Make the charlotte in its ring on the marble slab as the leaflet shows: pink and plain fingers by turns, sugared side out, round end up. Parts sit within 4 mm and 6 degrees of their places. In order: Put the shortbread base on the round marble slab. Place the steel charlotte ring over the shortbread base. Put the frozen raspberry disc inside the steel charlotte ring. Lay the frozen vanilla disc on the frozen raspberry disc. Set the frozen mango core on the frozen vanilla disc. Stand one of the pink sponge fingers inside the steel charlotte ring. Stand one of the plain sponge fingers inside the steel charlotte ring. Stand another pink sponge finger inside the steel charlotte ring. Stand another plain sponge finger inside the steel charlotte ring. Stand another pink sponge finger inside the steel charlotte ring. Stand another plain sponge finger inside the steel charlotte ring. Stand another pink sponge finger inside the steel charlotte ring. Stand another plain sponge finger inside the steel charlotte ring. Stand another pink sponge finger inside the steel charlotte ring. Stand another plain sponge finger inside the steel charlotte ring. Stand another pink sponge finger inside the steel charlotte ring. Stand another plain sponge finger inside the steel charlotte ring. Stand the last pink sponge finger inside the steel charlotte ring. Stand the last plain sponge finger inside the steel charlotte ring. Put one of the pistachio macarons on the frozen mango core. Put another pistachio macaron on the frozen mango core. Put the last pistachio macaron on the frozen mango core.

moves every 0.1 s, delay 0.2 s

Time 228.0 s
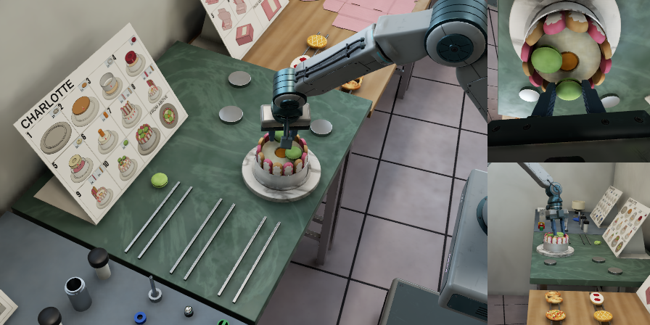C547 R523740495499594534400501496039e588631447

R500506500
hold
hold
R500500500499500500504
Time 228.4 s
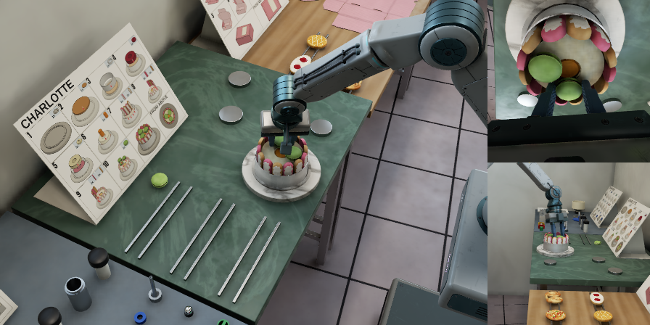C547 R523744495499594534400501496039e586633447

hold
hold
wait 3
R500492500501500500500
R500483500
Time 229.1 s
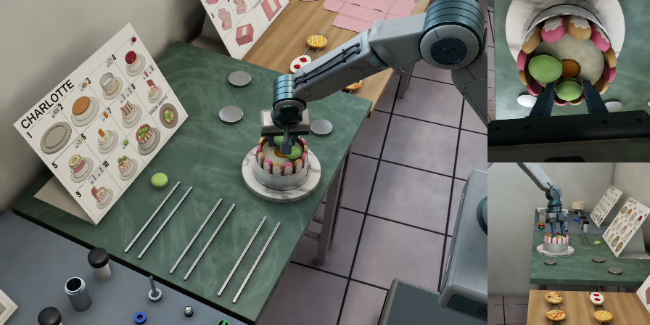C547 R523744495499594534400501496043e586633447

R497476500500501501500
R491475499499504503500
R475482497496511508500
R459491493493518512505
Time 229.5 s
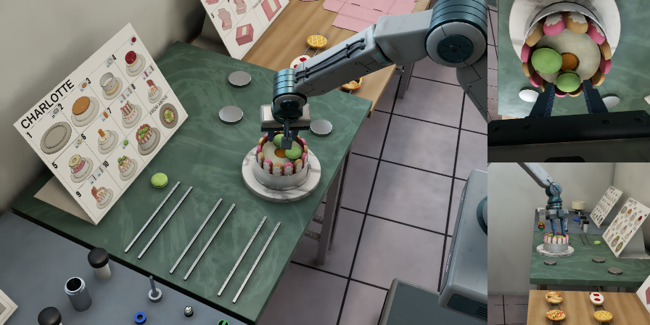C547 R523738495499594534400500497043e588631447

R444502491490524516500
R436508489488528519500
R433513487486530520500
R434516486484530520500
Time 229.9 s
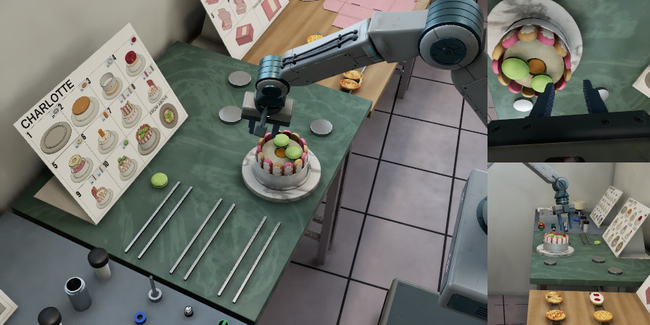C547 R508734493491596528403486520043e584634448

R434519485481531519500
R436521485479531519500
R437522485478531519500e476543515
R440523486477531518500
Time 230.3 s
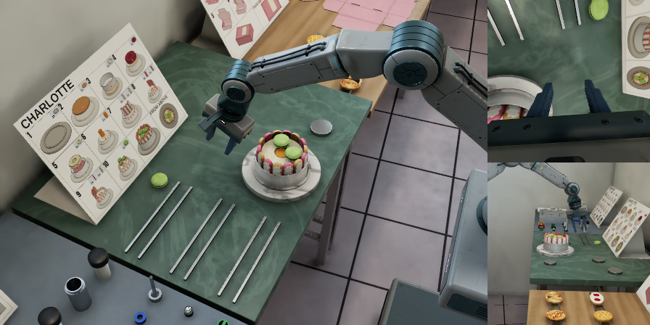C547 R481740488474596514427471562048e572649451

R445523488476530516500
R453523490477526514500
R466519493481520511500
R478514496487513508500
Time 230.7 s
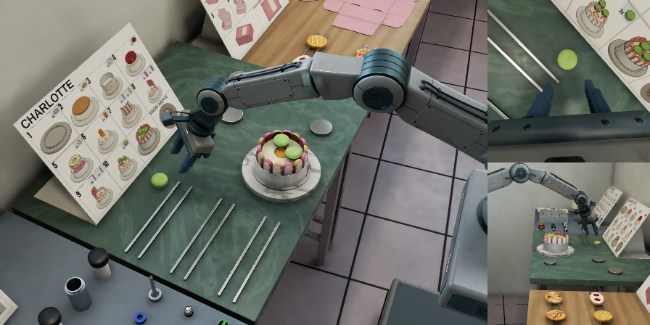C547 R457749482455589501467482593048e563668456

R489508498493507505500
hold
R499500500
hold
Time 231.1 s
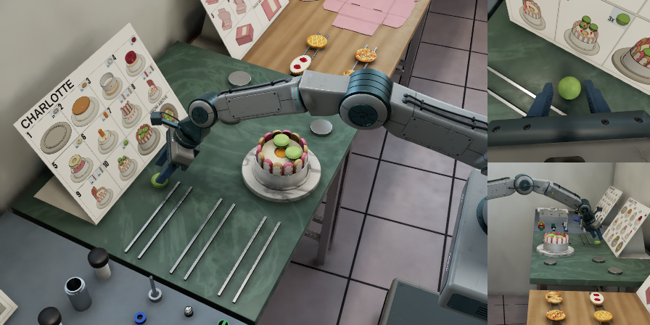C547 R446755480444583494488499599048e559679458

hold
R501506500
R500512500
R500515500
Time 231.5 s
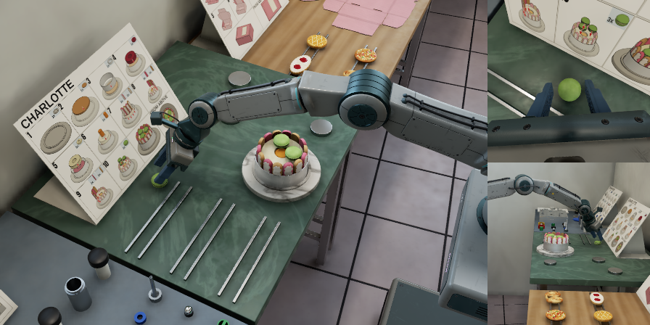C547 R446755480443582494489499599048e559679459

R500512500
R500509500
R500507501
R500505501
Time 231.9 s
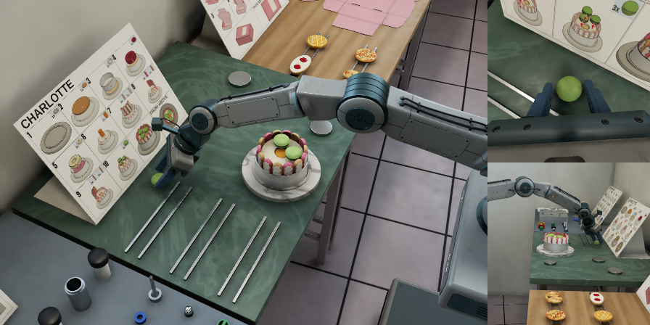C547 R446760480443582494489499599048e559682459

hold
hold
R500499500500500500491
hold
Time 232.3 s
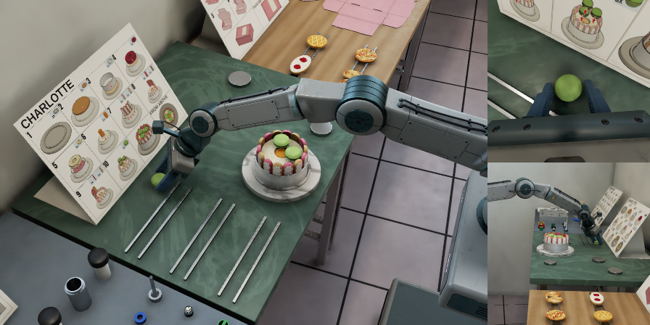C547 R446762480443582494488499599048e558683459

hold
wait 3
R500500500500500500509
hold
hold
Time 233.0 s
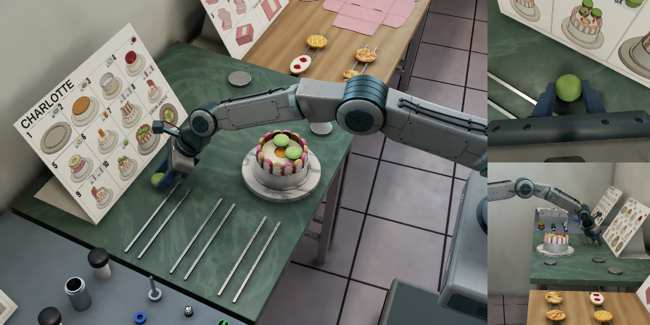C547 R446762480443582494488499599039e558683459

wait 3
R500494500
R500487500
R500482500
R501484500
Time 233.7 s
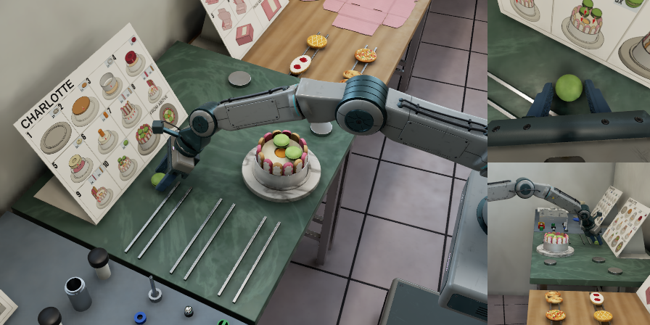C547 R446761480444582494488499599048e558683459

R501490500
hold
R500500499
hold
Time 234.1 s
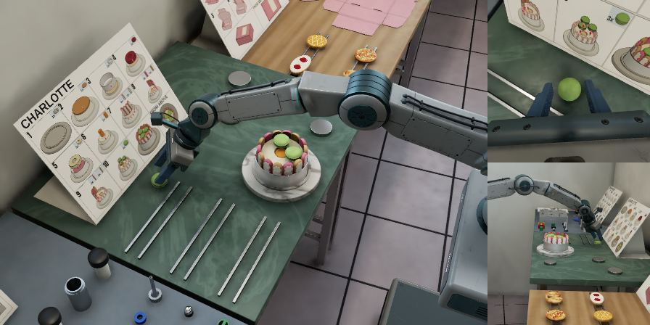C547 R446755480443582494488499599048e559679459

R500501500
R500506501
R500511501
R500514500
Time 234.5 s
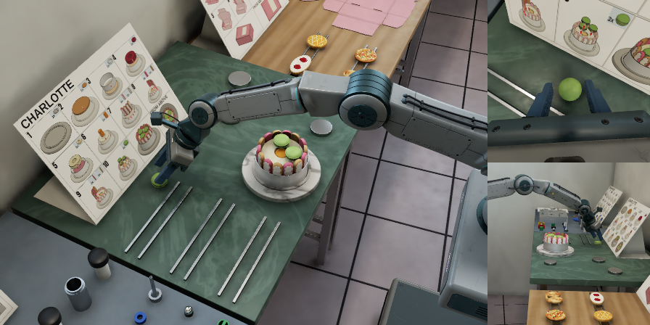C547 R446755480443582494488499599048e559679459

R500512500
R500509500
R500507500
hold
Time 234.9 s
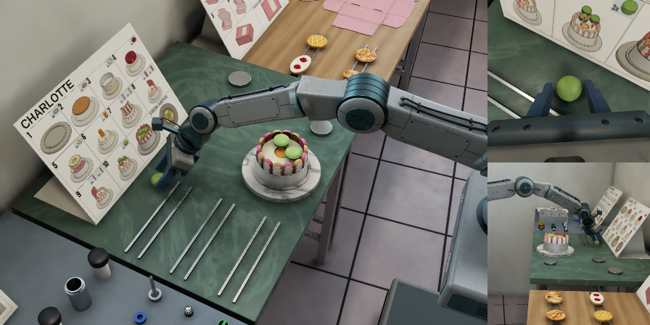C547 R446760480443582494489499599048e559682459

hold
hold
R500500500500500500490
hold
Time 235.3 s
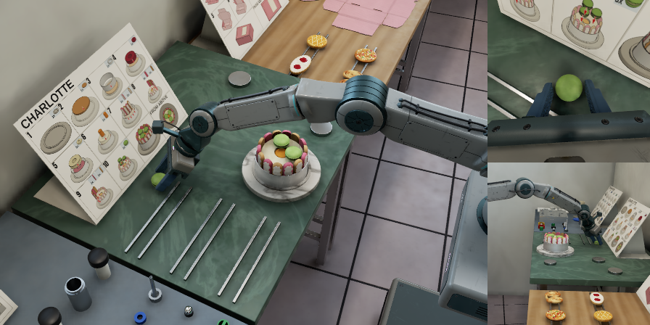C547 R446762480443582494488499599048e558683459

R500500500
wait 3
R501492500
R504485500
R512481501500498500500
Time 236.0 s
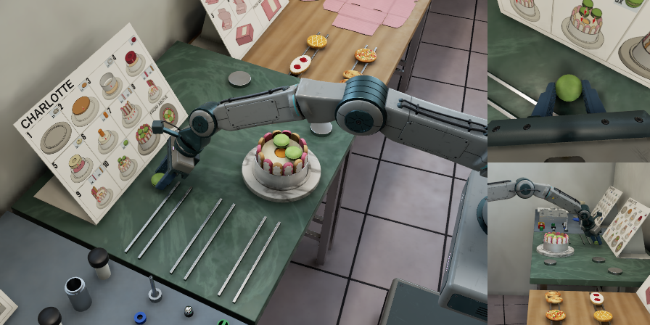C547 R446762480444582494488499599039e558683459

R523482502500496500500
R534479503500493500500
R545476503500491500500
R554474503500490500500
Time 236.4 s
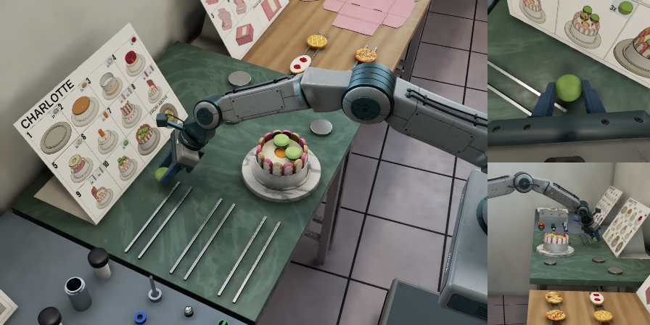C547 R451756480444582493486499599039e562674460

R560473504500489500500
R564473504500488499500
R566474504500487499500e552459526
R567477504499487499500
